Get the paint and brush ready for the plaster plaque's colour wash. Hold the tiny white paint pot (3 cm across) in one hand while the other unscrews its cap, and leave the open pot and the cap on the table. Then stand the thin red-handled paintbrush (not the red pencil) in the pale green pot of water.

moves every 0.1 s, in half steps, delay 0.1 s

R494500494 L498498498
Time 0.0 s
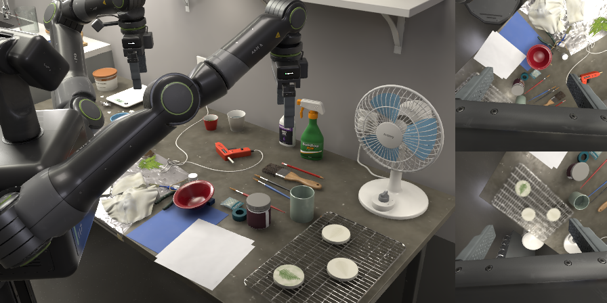C529 R526620500500600500497500600110e468591462 L436620564500600500497500600110e379587603

R494496494e500502500 L498494498
R494488494e500488502 L498486498e504488502
R492474496e500476502 L496472496e504476502
R492462496e504468500 L496460496e504464502
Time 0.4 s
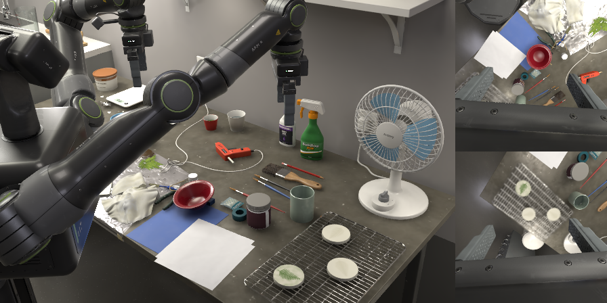C529 R526617500500600500497500600110e468588462 L436617564500600500497500600110e379584603

R494452494e506466498 L498452496e500452496
R494446494e506464498 L498444498e492442488
R494450494e502460498 L498446498e496446492
R494456496e502462500 L496454496e504458502
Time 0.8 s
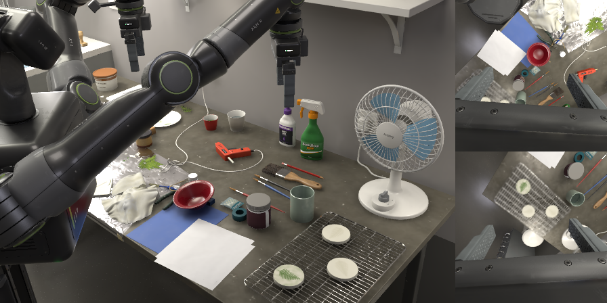C529 R525605500501600500497500600110e469579461 L436605564500600500497500600110e377571601

R494458496e502462500 L498458498e506462504
R494456496e500460500 L498456498e504458500
R494454496e500460500 L498454498e502456500
R494456494e502462500 L496454496e504458502
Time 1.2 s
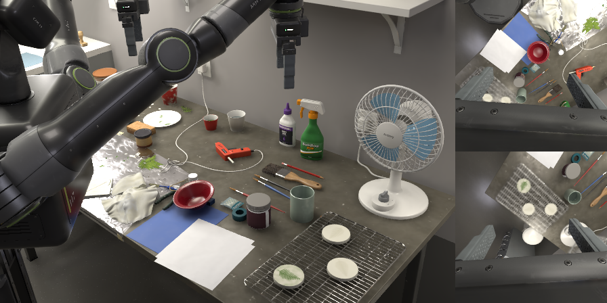C529 R525595500501600500497500600110e469569461 L436596564500600500497500600110e377562601

R494456494e502462500 L496454496e504460502
R494460496e502462500 L498456498e506462504
R494460496e502464500 L498460498e508464506
R494466496e500462502 L498466498e514474514
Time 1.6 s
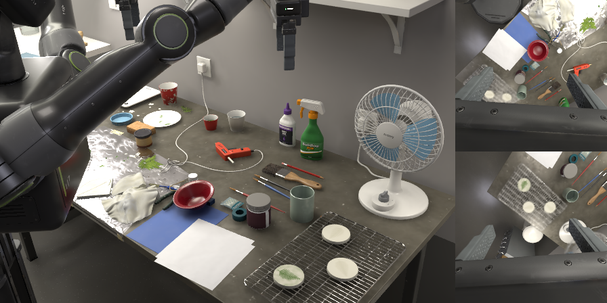C529 R525587500501600500497500600110e469561461 L436587564500600500497500600110e377554601

R494476494e498466504 L496474498e516486516
Re498484502 Le510494508
hold
hold
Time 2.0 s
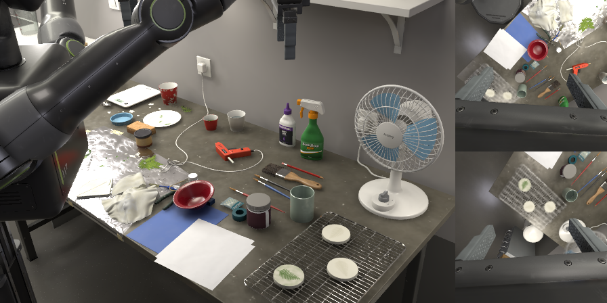C529 R526583500500600500497500600110e468554462 L436583564500600500497500600110e379550604

R492498494 L498496496
hold
hold
hold
L500502492496502500500
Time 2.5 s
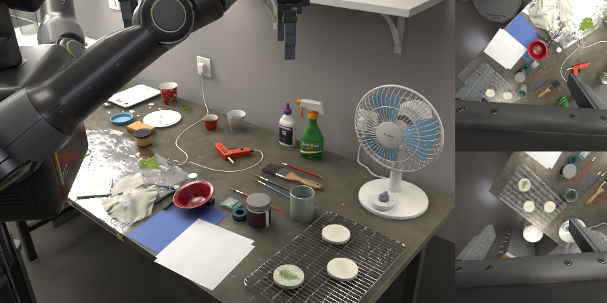C529 R526582500500600500497500600110e469554462 L436583564500600500497500600110e379550603

L506508484492504502500
L511514478486504504500
L513518470480506505500
L517522464474508505500
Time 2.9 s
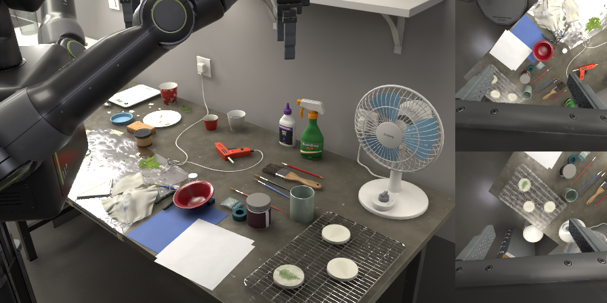C529 R526582500500600500497500600110e469555462 L438586560498600491500509600110e382551605

Re498498502 L519526458470506507500
L519528450464506507500
L521528445458504509500
L524528441454502511500e537536521
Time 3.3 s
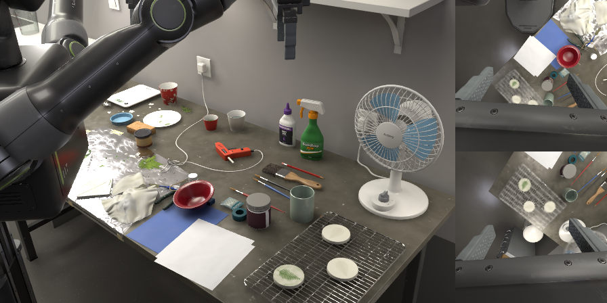C529 R526582500500600500497500600110e468554462 L443592551491594466503534594110e391559610

L526524437450498511500e535542521
L528520435444492513500e535560525
L530516437442486514500e531570525
L537512445438480514500e525580523
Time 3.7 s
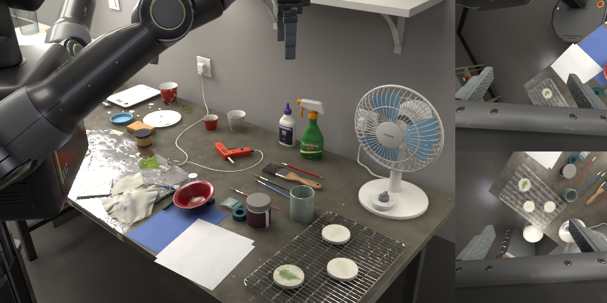C529 R526582500500600500497500600110e468554462 L450598537484571431495569572110e398570615

R492500494 L543508453438472516500e517588520
L553510465437464520500e506594518
L562514482437454524500
L576522502439444530500
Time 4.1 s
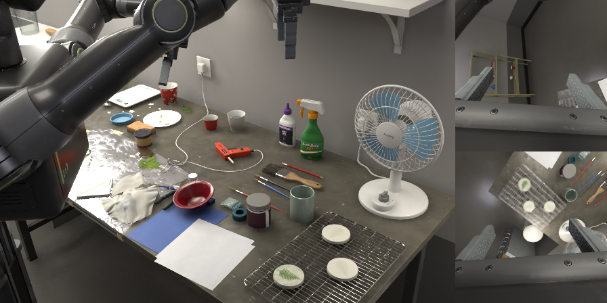C529 R526582500500600500497500600110e469555462 L462600529497528404471591528110e400589619

L587536524443436535500
L593554550451428539500
L592572574461424545500
L586590592469424547500
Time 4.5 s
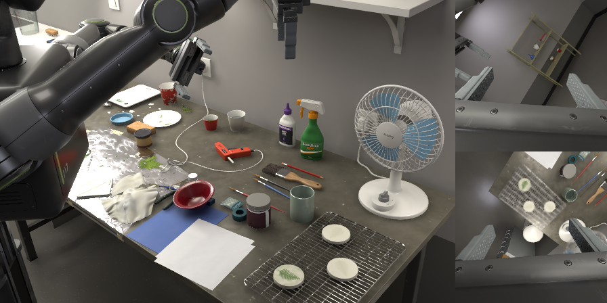C529 R526582500500600500497500600110e469555462 L479609535537496407449582476110e394606619

L573604606473424551500
L559614618475426555500
L541624629474426557500
L523628635470426559500
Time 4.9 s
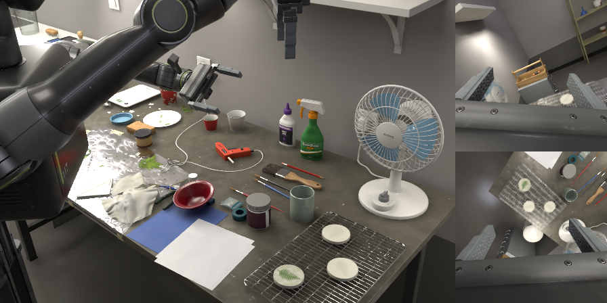C529 R526582500500600500497500600110e469555462 L497635561586506449452546425110e381622614

L502630638462424561500
L484630636454422561500
L469626631445418557500
L455620621437412552500
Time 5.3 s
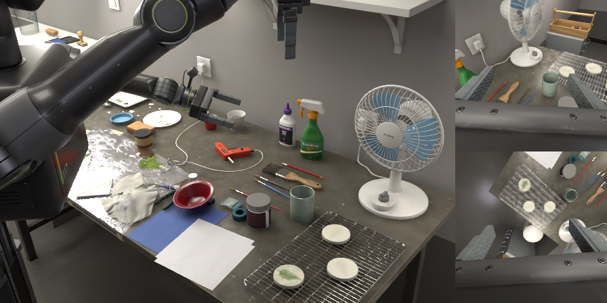C529 R526582500500600500497500600110e469555462 L497665592591540495494502400110e377630611

L447610603433410546500
L446596581433410536500
L446580559439412530500
L447568541445418527500
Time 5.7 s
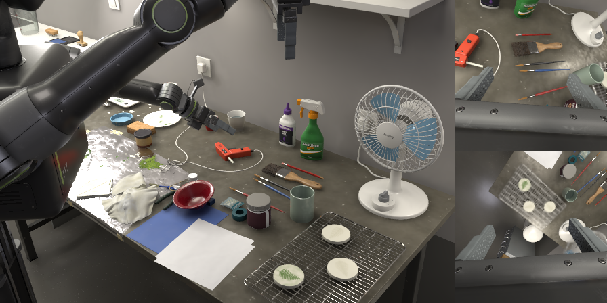C529 R526582500500600500497500600110e469555462 L486690613566572521562464430110e379635608

L449558527451422523500
L452550517457426521500
L454542507461430519500
L456536499465434519500
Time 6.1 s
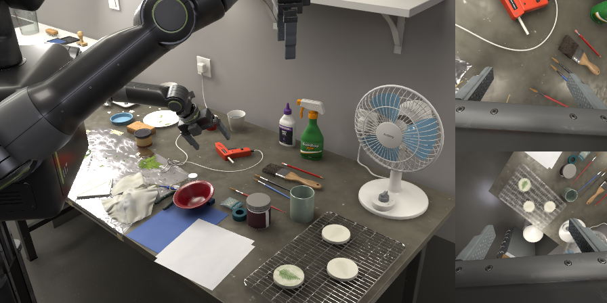C529 R526582500500600500497500600110e469555462 L475703619538590522592463493110e382640607

L460530493469440519500
L464524489474446517500
L468518487478452515500
L470514485480458515500
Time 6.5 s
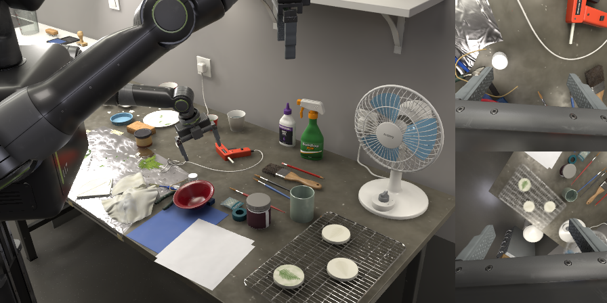C529 R526582500500600500497500600110e469555462 L468709618519597514590477537110e385642606

L474510485484464516500
L478508485488470514500
L482506488490476510500
L486502490492482508500
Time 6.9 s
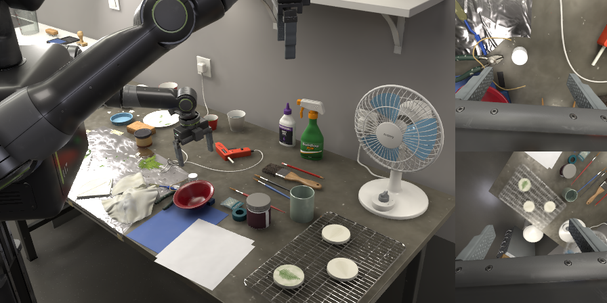C529 R526582500500600500497500600110e469555462 L462713614504600503576495565110e388645605

L490500494496488506500
L494500496498494504500
L496498496
hold
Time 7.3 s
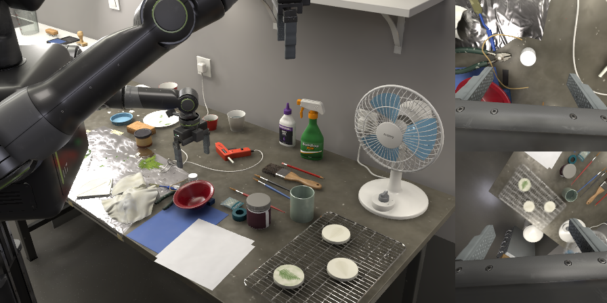C529 R526582500500600500497500600110e469555462 L460713613499600500570500571110e389645604

L498498498500500498500
hold
L498498498500500500486
L496508498
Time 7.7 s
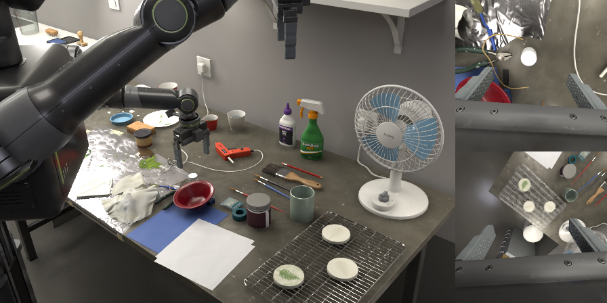C529 R526582500500600500497500600110e469555462 L460713613500600500570500571110e388645604

L494522498500500500460
L492540498500500500460
L490550500500500500460
L492550498500500498461
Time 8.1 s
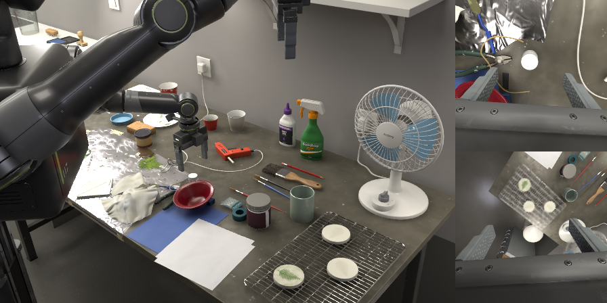C529 R526582500500600500497500600110e469555462 L459720613500600499570501571081e389650600

L494544498502500498472
L496534498
L498522498
L498510498
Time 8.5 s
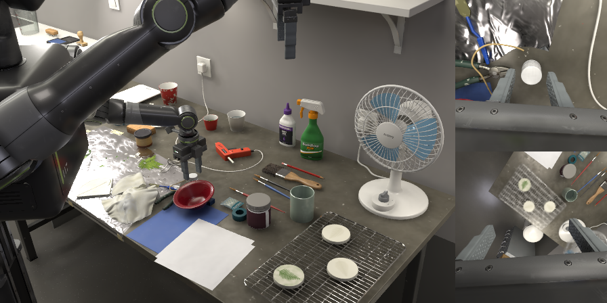C529 R526582500500600500497500600110e469555462 L458730613500600500570500571046e389655596

hold
hold
L498498498500500500460
L498498498500500500460
L498498498500500500460
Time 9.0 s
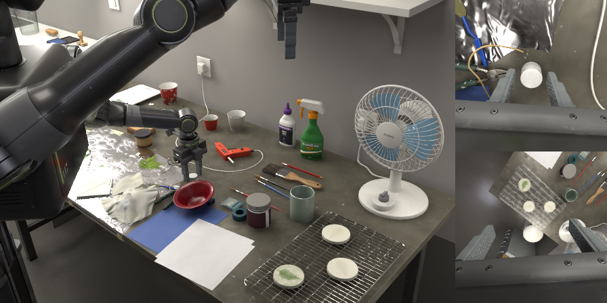C529 R526582500500600500497500600110e469555462 L458731613500600500570500571046e389656596

hold
L498496498500500500466
hold
L498498500
hold
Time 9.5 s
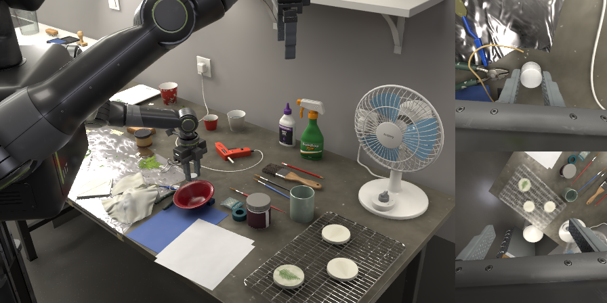C529 R526582500500600500497500600110e469555462 L458731613500600500570500571031e389656596

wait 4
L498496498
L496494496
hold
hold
